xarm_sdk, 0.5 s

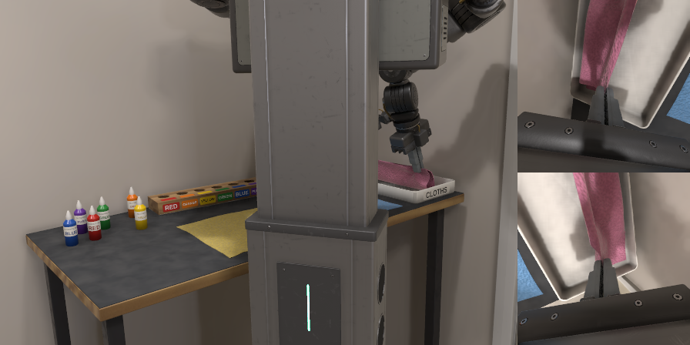R 557 -87 78, 31 -19 -93, 79 -49 36, 2. L 649 61 78, 31 -20 -93, -79 49 -37, 2. Base. Camera -951 -246 425, 90 37 -23, 37 -93 -4
right.set_servo_cartesian([556.9, -86.9, 77.7, 158.6, -0.1, 58.0])
right.set_gripper_position(17)
left.set_servo_cartesian([649.0, 60.8, 78.2, -158.5, -0.1, -122.0])
left.set_gripper_position(16)
base.move(0.0, 0.0, 0.0)

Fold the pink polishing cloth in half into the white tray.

right.set_servo_cartesian([537.2, -75.6, 52.8, 159.4, 0.0, 58.0])
right.set_gripper_position(0)
left.set_servo_cartesian([629.6, 72.9, 52.4, -159.3, -0.2, -121.9])
left.set_gripper_position(0)
